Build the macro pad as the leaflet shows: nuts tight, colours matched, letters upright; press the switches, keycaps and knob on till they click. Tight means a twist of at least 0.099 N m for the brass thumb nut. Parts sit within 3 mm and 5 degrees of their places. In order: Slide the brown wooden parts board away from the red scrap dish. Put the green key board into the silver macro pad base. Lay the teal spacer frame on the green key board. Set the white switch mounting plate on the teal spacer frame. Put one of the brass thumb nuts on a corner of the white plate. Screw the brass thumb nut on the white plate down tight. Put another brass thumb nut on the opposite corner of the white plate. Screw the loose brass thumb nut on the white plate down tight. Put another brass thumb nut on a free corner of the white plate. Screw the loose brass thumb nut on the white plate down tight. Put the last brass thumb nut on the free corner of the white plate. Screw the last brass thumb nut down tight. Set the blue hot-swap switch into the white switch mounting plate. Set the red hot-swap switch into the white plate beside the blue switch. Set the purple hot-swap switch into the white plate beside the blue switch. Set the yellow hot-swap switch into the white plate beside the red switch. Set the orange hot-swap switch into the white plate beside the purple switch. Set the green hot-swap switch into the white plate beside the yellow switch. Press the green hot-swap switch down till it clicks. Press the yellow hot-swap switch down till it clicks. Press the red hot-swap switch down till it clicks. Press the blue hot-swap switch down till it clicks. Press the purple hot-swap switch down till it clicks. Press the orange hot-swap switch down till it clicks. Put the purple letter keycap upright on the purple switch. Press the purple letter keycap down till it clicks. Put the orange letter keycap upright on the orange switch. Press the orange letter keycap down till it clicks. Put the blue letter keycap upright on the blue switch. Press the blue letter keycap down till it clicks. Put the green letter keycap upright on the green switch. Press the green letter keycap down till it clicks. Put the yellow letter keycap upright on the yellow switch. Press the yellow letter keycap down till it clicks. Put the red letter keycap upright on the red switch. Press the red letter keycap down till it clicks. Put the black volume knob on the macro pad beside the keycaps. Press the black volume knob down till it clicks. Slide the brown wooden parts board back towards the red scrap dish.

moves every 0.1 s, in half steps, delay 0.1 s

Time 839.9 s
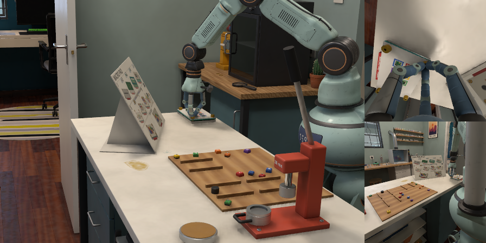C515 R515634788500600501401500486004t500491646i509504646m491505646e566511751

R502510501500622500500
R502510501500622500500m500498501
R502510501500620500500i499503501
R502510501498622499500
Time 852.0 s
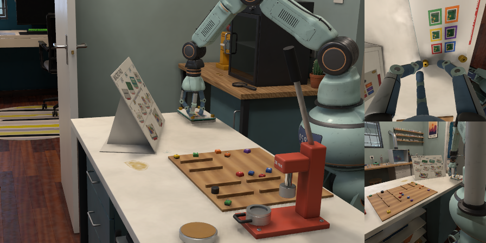C515 R515633788500600500597500474030t500487647i522526652m477498648e567510751

R500500500500380500500i490485495m510505499
R500502500500378500500t500501500i495492497m506504499
R500502500500380500500
R500500500499382502500i499498499
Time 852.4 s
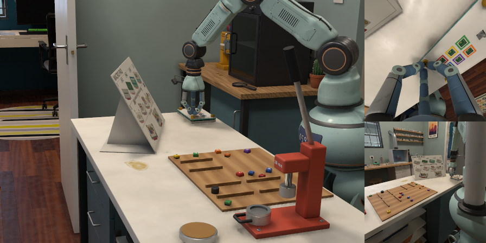C515 R515632788500600500581500559006t500489647i510507647m489503647e567510751

R500500500497382501500m501501500
R501502503498382499500
R500502500500378500500
R500502500500380500500
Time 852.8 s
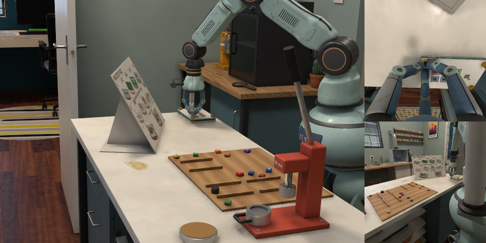C515 R515632788500600500505500600005t500490647i509505647m491505647e567510751

R500502500500386500500
R500512500500430500500
R500520500500482500500
R500524500500546500500
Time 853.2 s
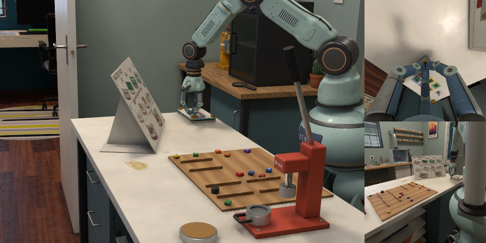C515 R515634788500600500436500577004t500490647i509505647m491505647e567511751

R500526500500596500500
R501526498498618499500
R501526498498622499500i499504502
R500526500500624500500t500501500i497502500m500496500
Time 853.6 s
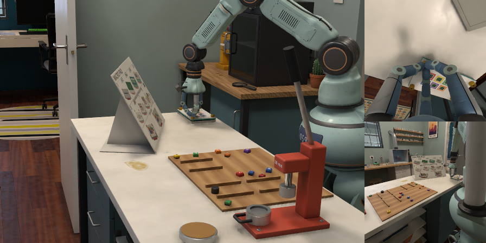C515 R515635788499600500486500599004t500491646i510502645m493508646e566512752

R500526500501624498500t500503499i492500497m503493497
R500526500499624497500t500506498i489499495m507490495
R500526500498622499500t500505498i488499495
R499524502500624500500t500506497i486498494m507488494
